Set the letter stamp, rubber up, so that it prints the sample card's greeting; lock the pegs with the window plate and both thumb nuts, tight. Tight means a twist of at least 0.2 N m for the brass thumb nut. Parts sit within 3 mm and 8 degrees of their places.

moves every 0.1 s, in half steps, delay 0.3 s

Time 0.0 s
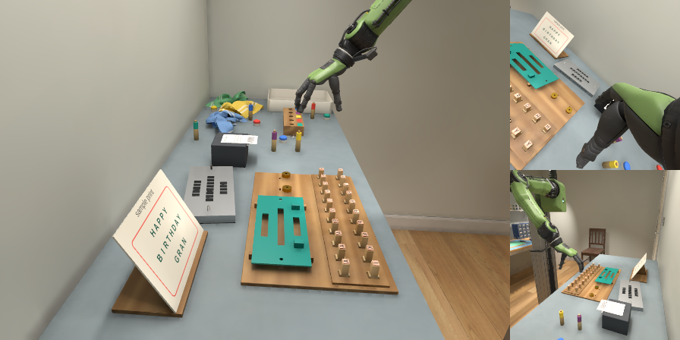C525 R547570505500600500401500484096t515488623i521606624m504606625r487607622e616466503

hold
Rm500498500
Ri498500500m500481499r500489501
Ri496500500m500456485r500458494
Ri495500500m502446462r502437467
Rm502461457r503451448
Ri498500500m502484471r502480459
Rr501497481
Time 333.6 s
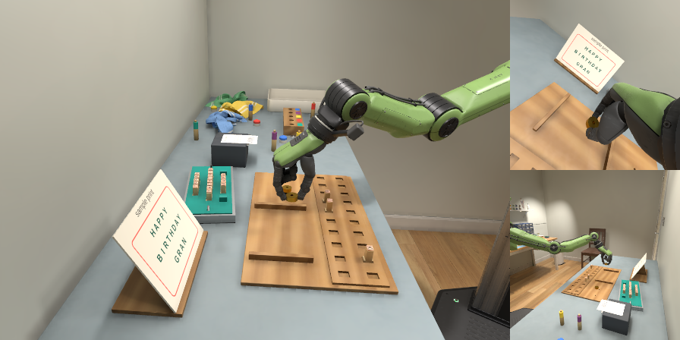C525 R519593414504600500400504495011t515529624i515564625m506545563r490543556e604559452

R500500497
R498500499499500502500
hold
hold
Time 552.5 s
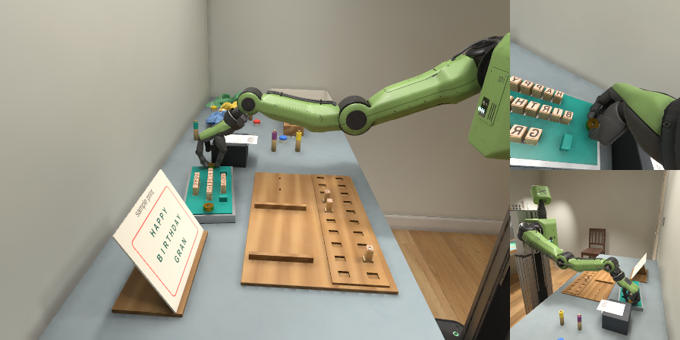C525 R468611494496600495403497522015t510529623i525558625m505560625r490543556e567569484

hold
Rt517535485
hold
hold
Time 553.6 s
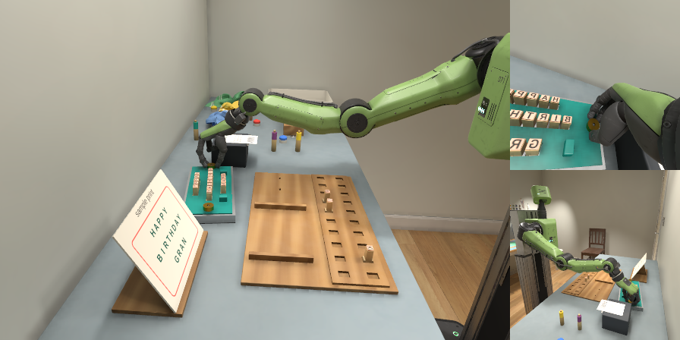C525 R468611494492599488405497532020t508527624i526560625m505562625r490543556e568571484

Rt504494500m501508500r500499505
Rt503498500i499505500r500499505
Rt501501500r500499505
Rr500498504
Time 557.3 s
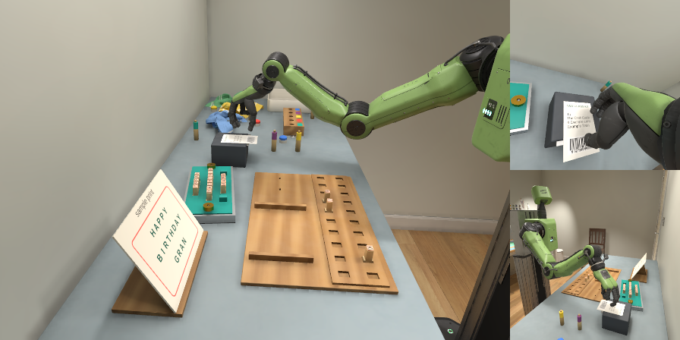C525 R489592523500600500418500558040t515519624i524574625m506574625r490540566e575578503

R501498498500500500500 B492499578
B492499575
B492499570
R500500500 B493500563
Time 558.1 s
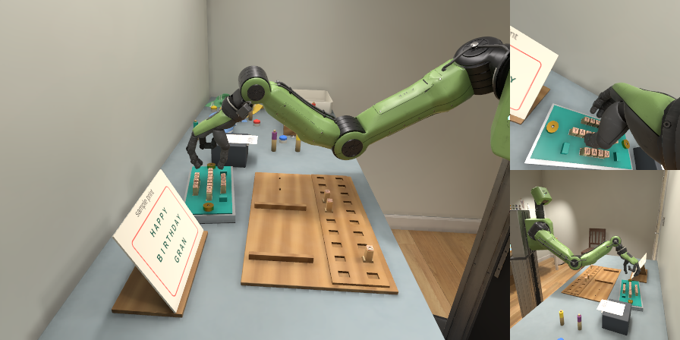C525 R472592447500600500402500519040t515519624i524574625m506574625r490540566e558578465

R500500503
hold
R500500500500500500500
hold
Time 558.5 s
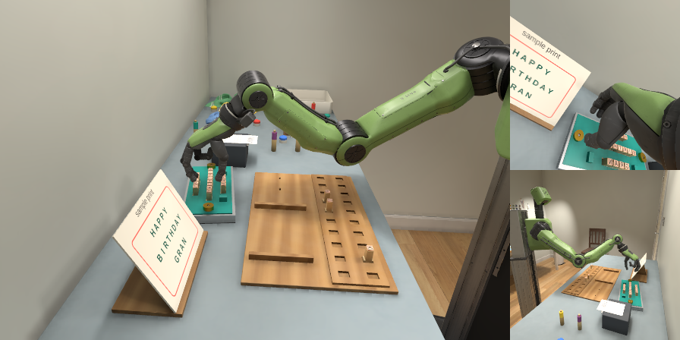C525 R472592434500600501401500512040t515519624i524574625m506574625r490540566e556578455

hold
R500500500
hold
hold
hold
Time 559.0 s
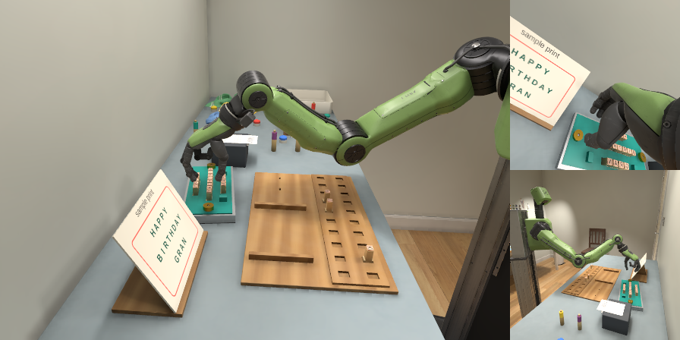C525 R472592434500600501401500512040t515519624i524574625m506574625r490540566e556578456

R502528501500500503500
R503554502499502504500
R503564502499502504500
R502556501498502503500
R500548500498500503500
R500540500
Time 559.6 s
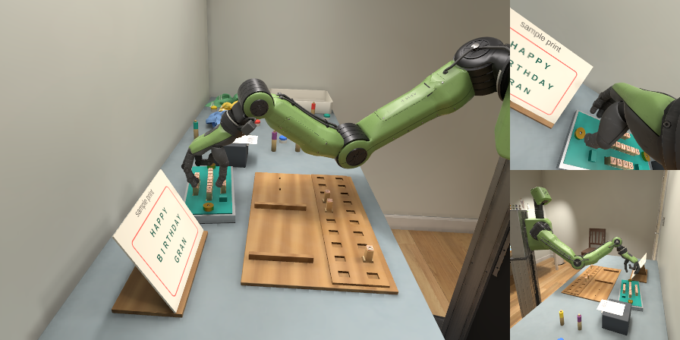C525 R472597435499600501401499513040t515519624i524574625m506574625r490540566e558581457

R500532500
R500524500
R500512500
hold
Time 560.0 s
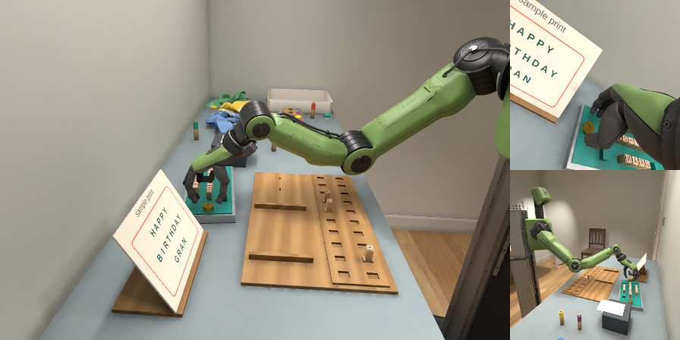C525 R472608435496600499401496513040t515519624i524574625m506574625r490540566e562586458

hold
hold
hold
hold
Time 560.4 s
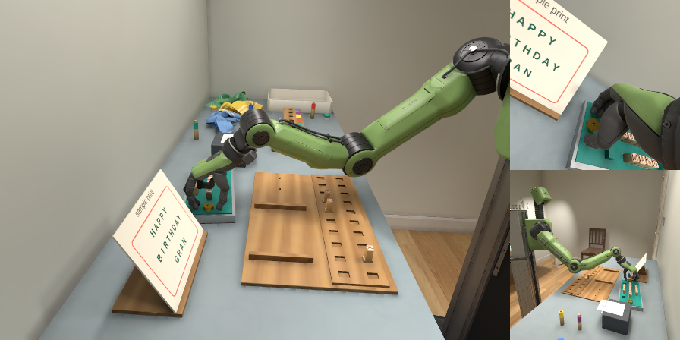C525 R472611435496600499401496513040t515519624i524574625m506574625r490540566e563587459

hold
R501500498508490499500
R502500497516480499500
R501500496518474499500
R501500496518474499500
R501500496519474502500
R501500496516476502500
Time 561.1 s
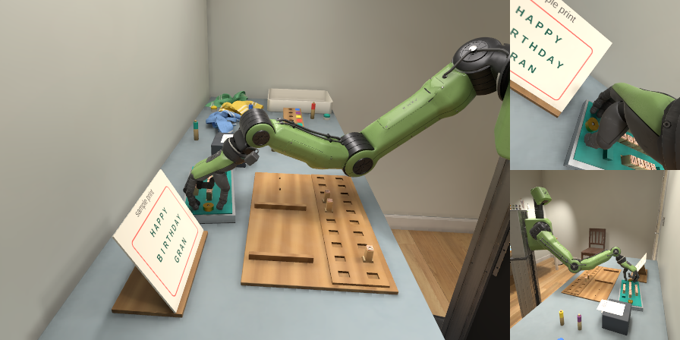C525 R472611435497600504400496506040t515519624i524574625m506574625r490540566e563587458

R500500497512484501500
hold
hold
hold
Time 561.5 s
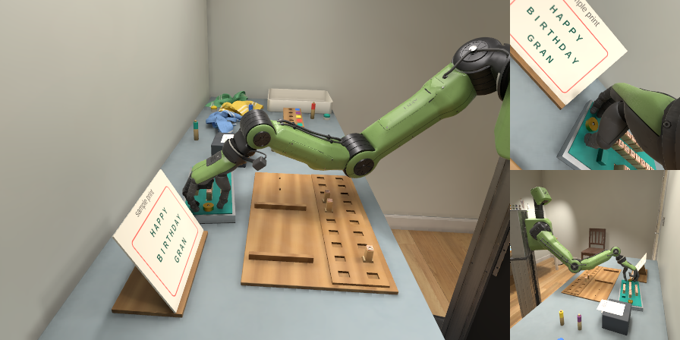C525 R472611435494599516401496486040t515519624i524574625m506574625r490540566e563587457

Rt500504500i499496500m500495500
hold
Rt500504500i500496500m500495500
Rt500503500i500496500m500495500
Rt500503500i500496500m500495500
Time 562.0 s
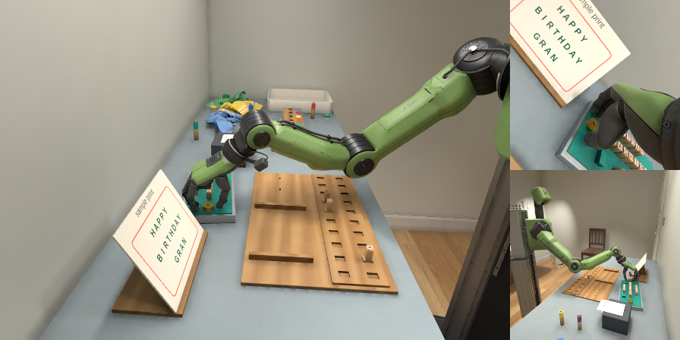C525 R472611435494598518401497483038t515520624i524573625m506573625r490540566e563587457

Rt500503500i500496500m500495500
Rt500503500i500496500m500495500
Rt500503500i500496500m500495500
Rt500498500i500496500m500495500
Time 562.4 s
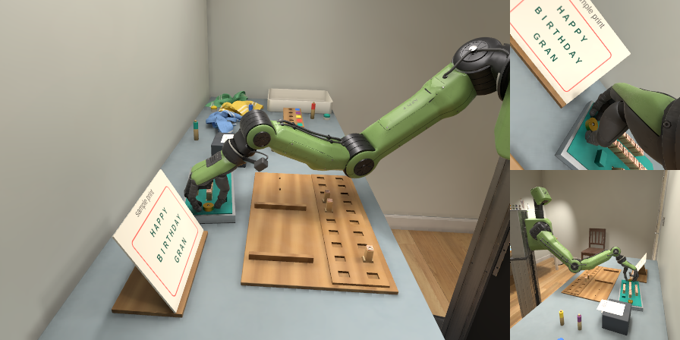C525 R472611435494598518401497483027t515524624i524567625m506566625r490540566e563587457

Ri500496500m500500499
Ri500496500
Rt501506499i500498499m500495498
Rt502520495i498492497m500489496r500501498
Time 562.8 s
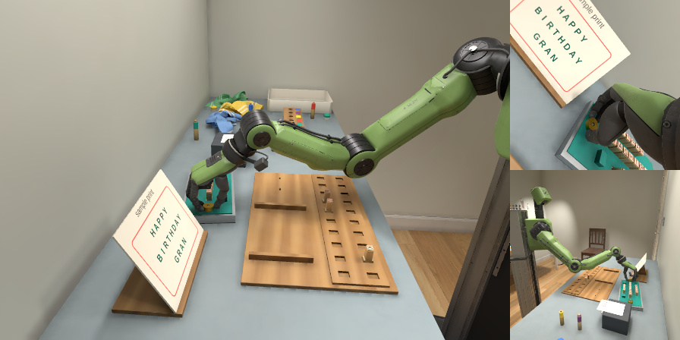C525 R472611435494598518401497483022t515525624i524562625m506561626r490540566e563587457

Rt503530490i497487494m499484493r500500497
Rt502524493i498489496m499487494r500500497
Rt501522493r500500497
R502500501496506499500r500500497
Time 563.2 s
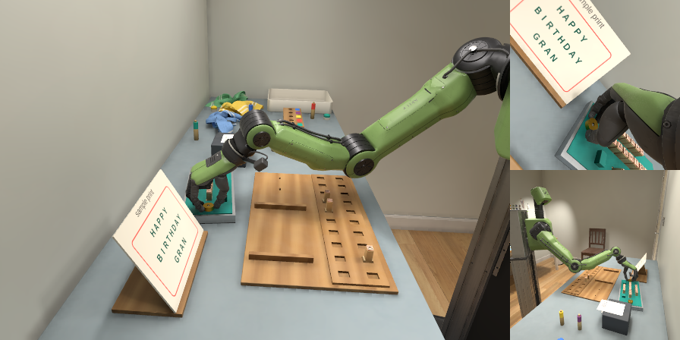C525 R472611435494598518401497483019t515526624i524560625m506560625r490540565e563587457

R500500503487518500500r500500497
R500500503480528500500
R500500503478530499500r500501497
R500500503478530499500
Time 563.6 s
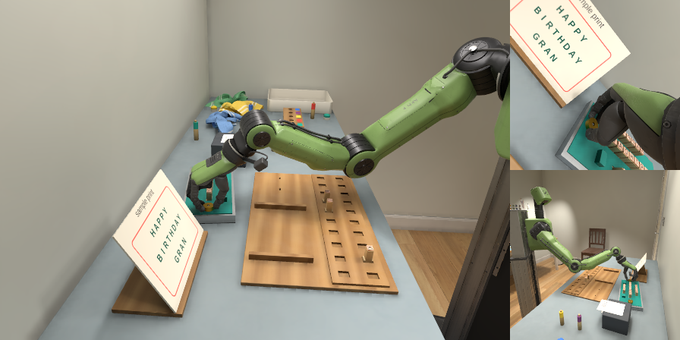C525 R472611435494598517401497485018t515528624i524560625m505560625r490540561e563587457

R500500503479530501500t505525491i498488495m500485493
R500500503478530503500t506528490i498487495m500484492r500501499
R500500503476530504500t508531487i497486494m500482491
R500500503482524504500r500501499
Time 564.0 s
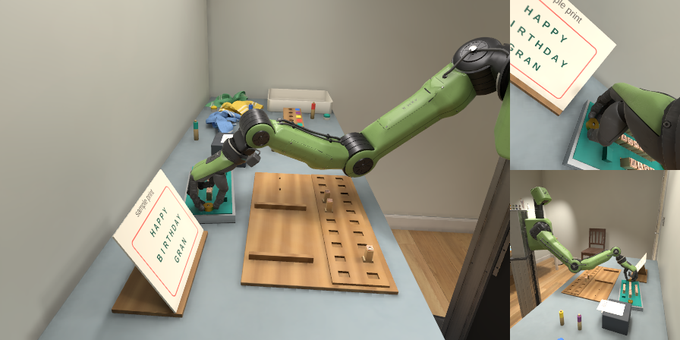C525 R472611435497600503400497506017t512528623i524559625m505560625r490541557e563587458

R501500498490512503500t511531488r500501499
Rm498481491
hold
Rt513532488
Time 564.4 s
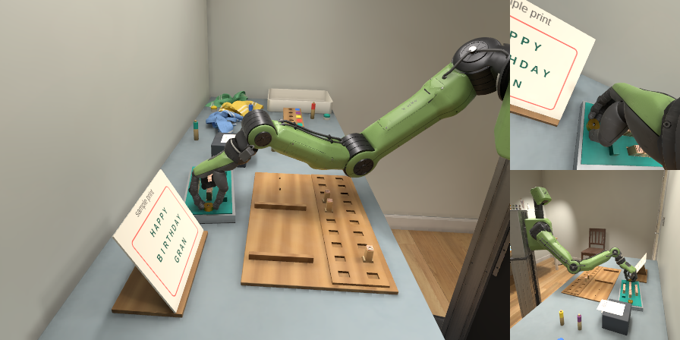C525 R472611435493599489404497527016t509528623i524558624m507561625r490542556e564588460

hold
Rt514532487m496480490
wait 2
Rt507517496i499493498m498489496
Rt499500500i500499500m500499500
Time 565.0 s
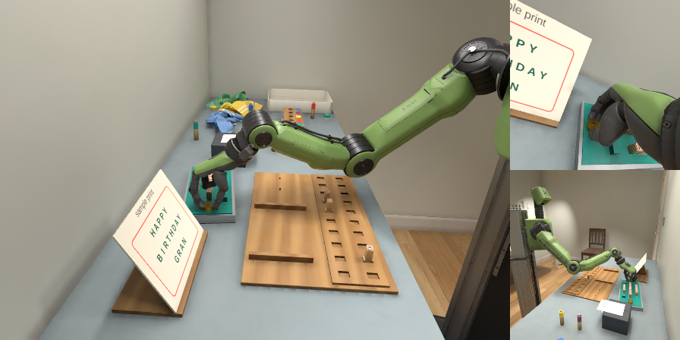C525 R472611435493599488404496529017t510528623i523558624m509560625r490543556e564588460

Rt500499500i500501500m500501500
R501502496t501498500i500503500m501502500
Rt501497500i500504500m501503500
R500500500t502493500i500509500m500509499r500499502
Rt503492500i500511500m499513499r500498506
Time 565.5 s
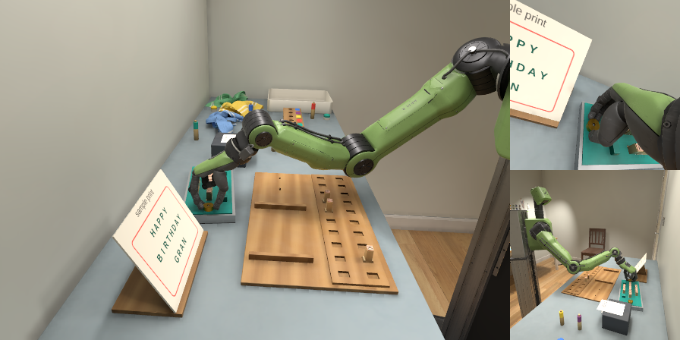C525 R472611435493599488404496529020t509526624i524559625m509562626r490543556e564588460

Rt504496501i500509501m497509500r500497507
Rm497503500r500498506
Rt502501500i500502500m498499500r500500504
Rt502501500r500500503
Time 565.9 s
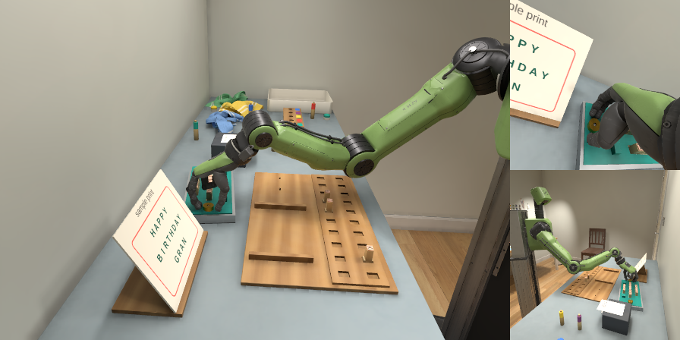C525 R472611434493599488404496529036t511520624i524568625m509572625r490542558e564589460

Ri500501500
Rr500500501
hold
hold
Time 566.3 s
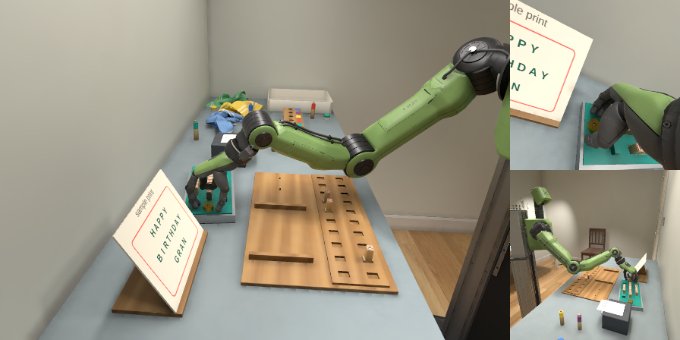C525 R472611435493599488404496529040t515519624i524573625m506575625r490540565e564588460

R500480500t500491500i500509500m500508500
R503458500501500498500t500484500i500517500m500516500
R506436499
R512424497
R526416492t500497500
R543416487
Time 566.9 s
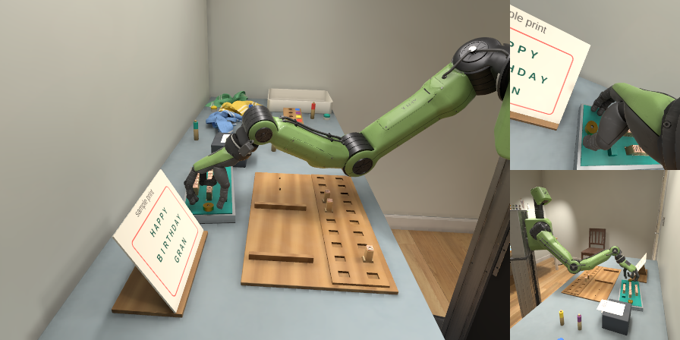C525 R472607435493599488404496529057t515511624i524583626m506583625r490540566e563587460

R551426483
R553440483497500500500
R551454483497500500500
R544466486497500500500
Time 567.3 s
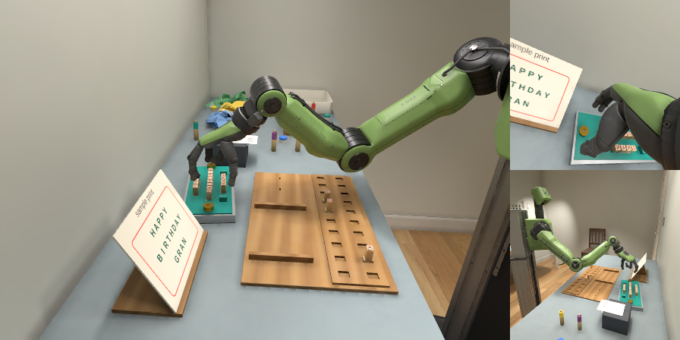C525 R477590433493599489404496529073t515503624i524591625m506590625r490540566e560584459

R527480491
hold
hold
hold
